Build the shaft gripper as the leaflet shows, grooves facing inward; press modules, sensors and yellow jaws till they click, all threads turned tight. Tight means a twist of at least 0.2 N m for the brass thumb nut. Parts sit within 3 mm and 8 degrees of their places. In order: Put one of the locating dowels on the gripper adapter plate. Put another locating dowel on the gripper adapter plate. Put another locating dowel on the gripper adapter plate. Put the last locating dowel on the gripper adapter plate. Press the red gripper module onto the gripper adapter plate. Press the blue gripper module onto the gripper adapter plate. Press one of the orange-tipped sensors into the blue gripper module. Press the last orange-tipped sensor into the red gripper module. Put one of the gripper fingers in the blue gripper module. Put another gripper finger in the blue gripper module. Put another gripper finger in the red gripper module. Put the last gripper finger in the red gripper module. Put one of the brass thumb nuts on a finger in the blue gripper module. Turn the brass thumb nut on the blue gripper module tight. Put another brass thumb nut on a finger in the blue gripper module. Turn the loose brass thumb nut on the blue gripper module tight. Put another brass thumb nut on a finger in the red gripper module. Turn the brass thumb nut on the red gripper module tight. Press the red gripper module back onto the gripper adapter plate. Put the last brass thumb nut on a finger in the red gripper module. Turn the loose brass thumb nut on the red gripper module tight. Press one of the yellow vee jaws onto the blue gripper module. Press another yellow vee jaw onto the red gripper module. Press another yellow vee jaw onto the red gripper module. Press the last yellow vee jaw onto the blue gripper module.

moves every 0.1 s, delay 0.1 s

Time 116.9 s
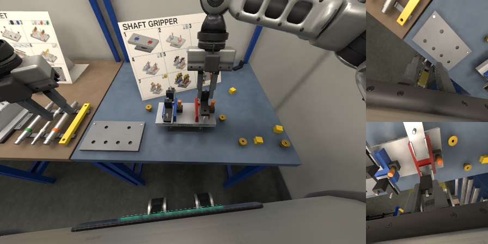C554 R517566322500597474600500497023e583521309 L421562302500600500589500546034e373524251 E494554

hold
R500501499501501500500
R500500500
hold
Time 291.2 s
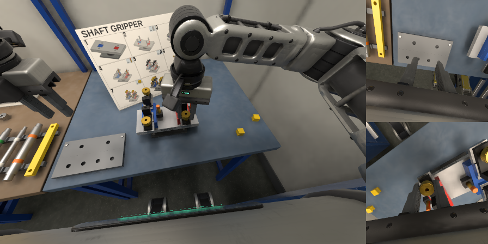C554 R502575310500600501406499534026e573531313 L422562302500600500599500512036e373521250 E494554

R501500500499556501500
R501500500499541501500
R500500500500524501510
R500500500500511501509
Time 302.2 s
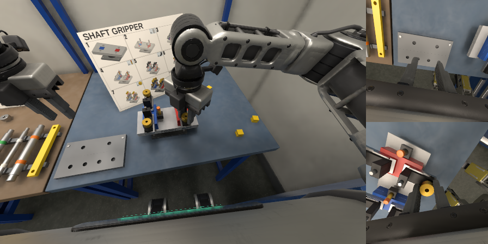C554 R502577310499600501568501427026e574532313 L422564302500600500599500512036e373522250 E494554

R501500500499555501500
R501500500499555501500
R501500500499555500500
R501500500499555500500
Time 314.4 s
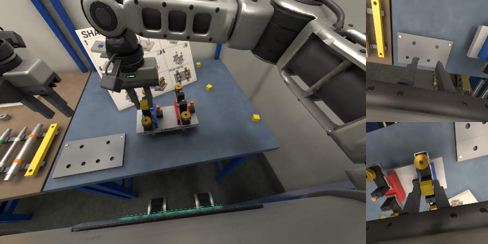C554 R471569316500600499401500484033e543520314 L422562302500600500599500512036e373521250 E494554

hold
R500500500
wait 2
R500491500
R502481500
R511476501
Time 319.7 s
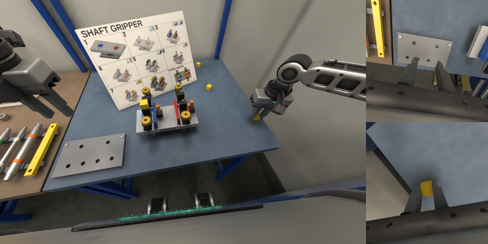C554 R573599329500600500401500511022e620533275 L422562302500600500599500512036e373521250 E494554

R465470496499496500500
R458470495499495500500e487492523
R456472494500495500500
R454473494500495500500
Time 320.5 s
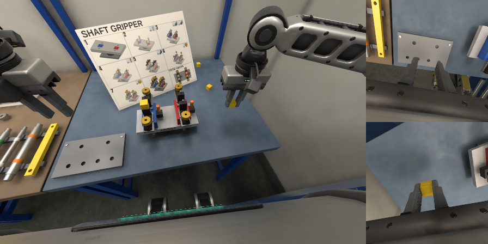C554 R536575325501600500400501496022e603527298 L422562302500600500599500512036e373521250 E494554

R452477494500494501500e463486526
R452479494500494500500
R452480494500495500500
R453483494500495501500
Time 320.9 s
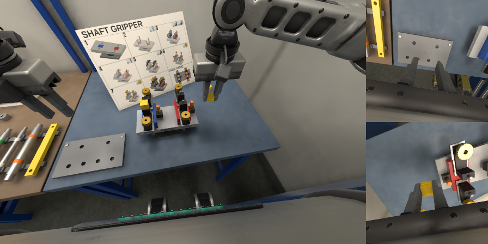C554 R516566322501600500401501488022e585522309 L422562302500600500599500512036e373521250 E494554

R457487494500495501500
R467496495500496500500
R477503497500497500500
R489505499
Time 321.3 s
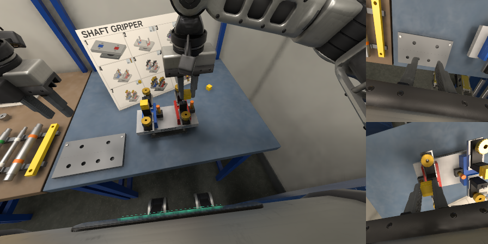C554 R502563320501600500402501482022e573520313 L422562302500600500599500512036e373521250 E494554

hold
R500500500
hold
hold
R500501502
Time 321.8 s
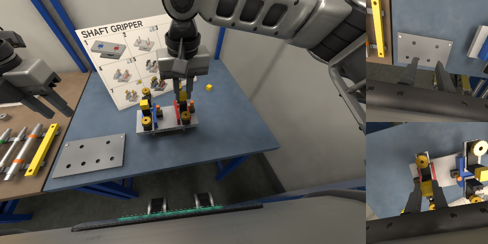C554 R500564320500600500402500482022e571521313 L422562302500600500599500512036e373521250 E494554

R500502503
R500504502
R500506501
R500506500
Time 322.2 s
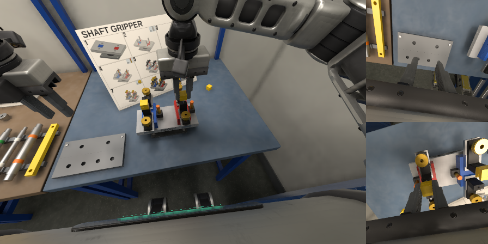C554 R500565321500600500402500482022e571522313 L422562302500600500599500512036e373521250 E494554

R500506500
R500506500
R500506500
R500505500
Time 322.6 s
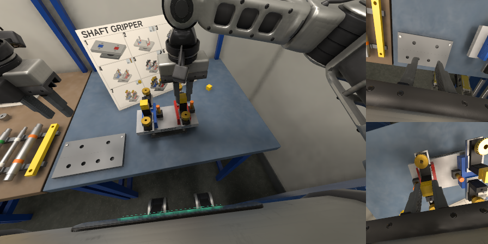C554 R500568321500600500402500482022e571523313 L422562302500600500599500512036e373521250 E494554

R500505500
R500507500
R500510500
R500512500
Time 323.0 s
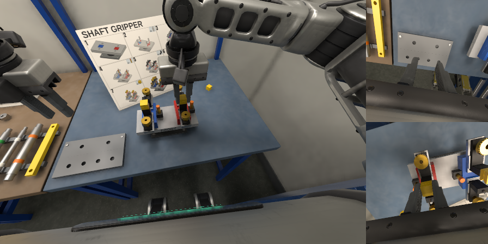C554 R500569321500600501402500482022e571523314 L422562302500600500599500512036e373521251 E494554

R500514500
R500516500499500500500
R500501500
hold
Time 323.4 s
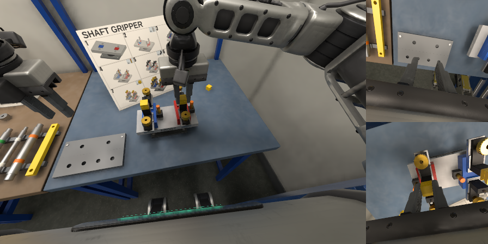C553 R500569321500600502402500482022e571524314 L422562302500600500599500512036e373521251 E494554

hold
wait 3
R500499500
R500498500
hold
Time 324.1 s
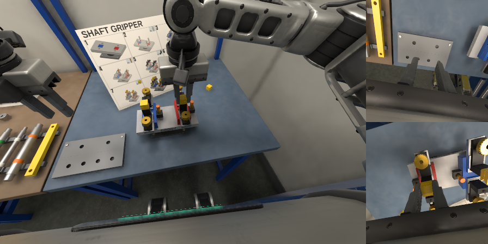C554 R500569321500600501402500482022e571523313 L422562302500600500599500512036e373521250 E494554

hold
R500500500500500500500
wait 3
R500500500500500500511
R500499500499500500500
R500498500
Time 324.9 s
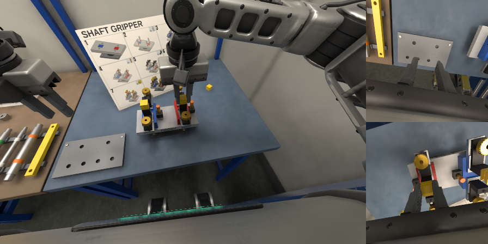C554 R500569321500600501402500482032e571523313 L422562302500600500599500512036e373521250 E494554

hold
hold
hold
R500490499
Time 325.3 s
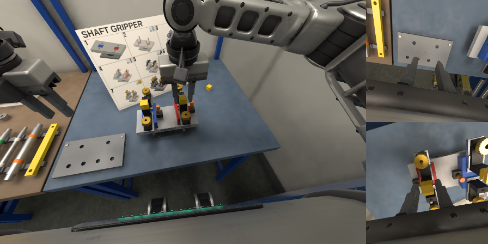C554 R500568321500600500402500482033e571523313 L422562302500600500599500512036e373521250 E494554

R501481501500499500500
R506482512500497500500
R513489525500493500500
R520499536500490500500
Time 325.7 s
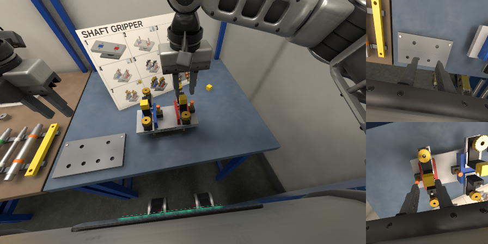C554 R503562326500600500403500477033e573521313 L422562302500600500599500512036e373521250 E494554

R524508542500488500513
R525514544500488500500
R524517545500488500500
R524518544500487500500
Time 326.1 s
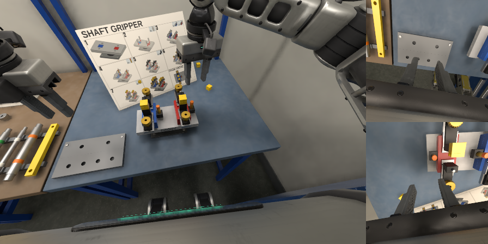C554 R512566342499600500407499462046e576523312 L422562302500600500599500512036e373521250 E494554

R524519544500487500500
R524521544501488500500e496504500
R523523542501488499500
R522525541501488500500
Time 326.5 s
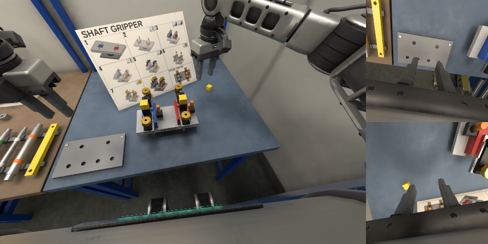C554 R524575363500600499417499444046e575527313 L422562302500600500599500512036e373521250 E494554

R520529539501489500500
R518532534501491500500
R514532527501492500500
R509529518501495500500
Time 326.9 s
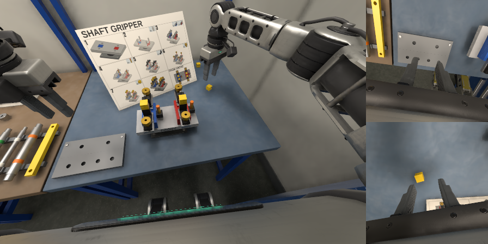C554 R531587376499600499425499434046e568531314 L422562302500600500599500512036e373521250 E494554

R504524510501497499500
R500515504
R499505501
hold
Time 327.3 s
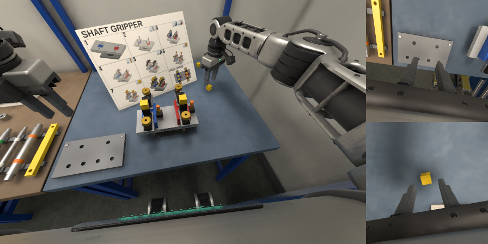C554 R533595380500600499428499431046e562535314 L422562302500600500599500512036e373521250 E494554

hold
R500511501500501500500
R500521501
R500523500500501500500
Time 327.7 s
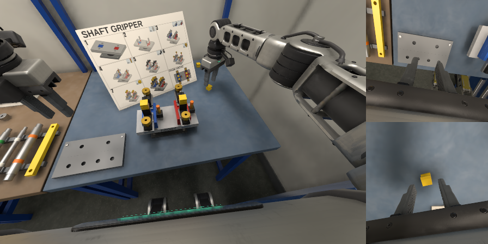C554 R533598380500600499427500431046e562536314 L422562302500600500599500512036e373521250 E494554

R500517500
R500509500
hold
hold
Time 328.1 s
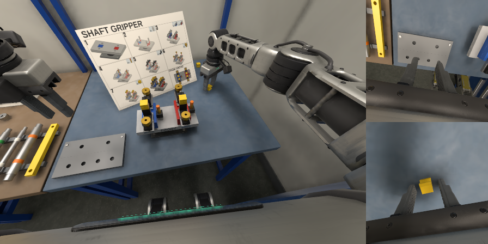C554 R533604380500600500427500432046e560540314 L422562302500600500599500512036e373521250 E494554

R500500500501500500460
R500501500501500500460
R500501500500500500463
hold
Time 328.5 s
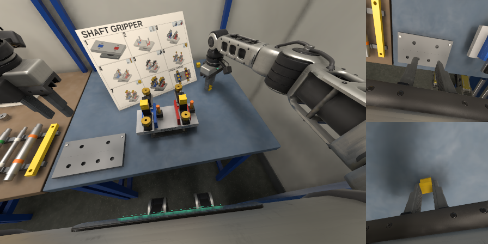C554 R533604380500600501427500432022e561540314 L422562302500600500599500512036e373521250 E494554

hold
hold
R498488497500501500500
R495476493500503500500
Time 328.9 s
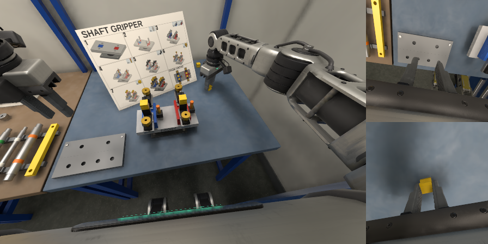C554 R533604380500600500427500432022e560540314 L422562302500600500599500512036e373521250 E494554

R489468484500506500500e522482499
R483467475499508501500
R479467469499510501500
R476467466499511500500
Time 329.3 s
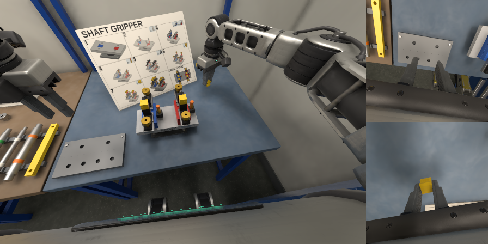C554 R526589370499600501419500441022e571532313 L422562302500600500599500512036e373521250 E494554

R475469465499512500500
R475470465499512500500
R475471464499512500500
R474471463499513500500
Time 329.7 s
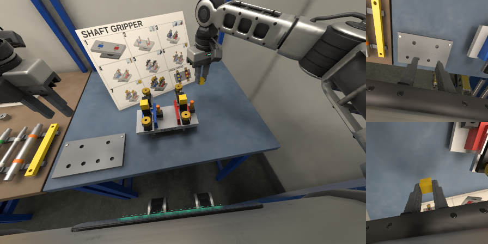C554 R516577357500600500411500454022e573529313 L422562302500600500599500512036e373521250 E494554

R474473463499513500500
R473474463500512501500e491486502
R475478465500512501500e490487502
R477483467499511500500e488490502
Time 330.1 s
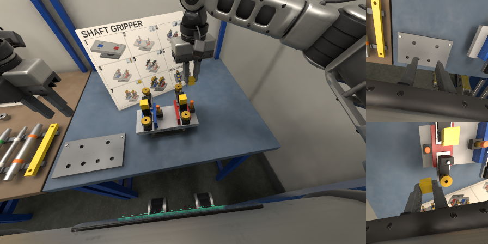C554 R504565339500600501404500473022e571522313 L422562302500600500599500512036e373521250 E494554

R482493474499509500500
R487502483499506500500
R493504491
hold
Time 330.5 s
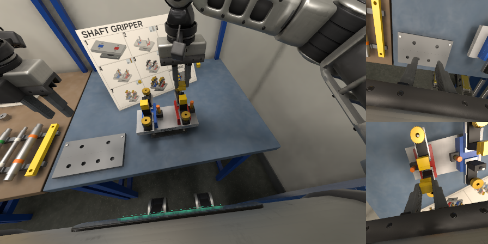C554 R498564331500600500402500482022e568522314 L422562302500600500599500512036e373521250 E494554

hold
hold
R501501501501501500500
R500502500502501500500
R500503500
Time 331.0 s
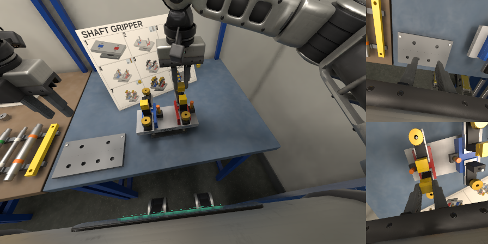C554 R498564331500600500401500483022e567522314 L422562302500600500599500512036e373521250 E494554

R500504500
R500505500
R500505500
R500506500
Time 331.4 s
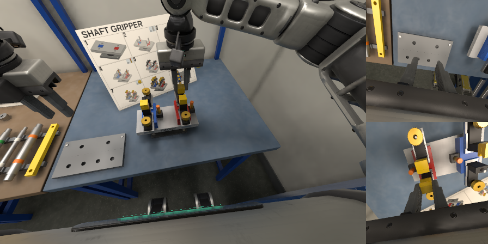C554 R498566331500600501401500483022e568523314 L422562302500600500599500512036e373521250 E494554

R500506500
R500506500
R500505500
R500505500
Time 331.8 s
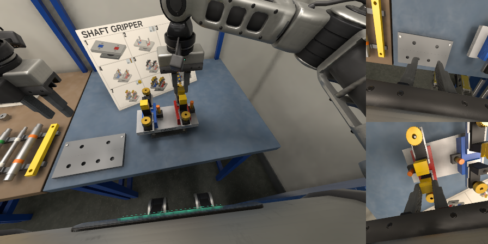C554 R498568331500600501401500483022e568524314 L422562302500600500599500512036e373521250 E494554

R500505500
R500508500
R500510500
R500512500
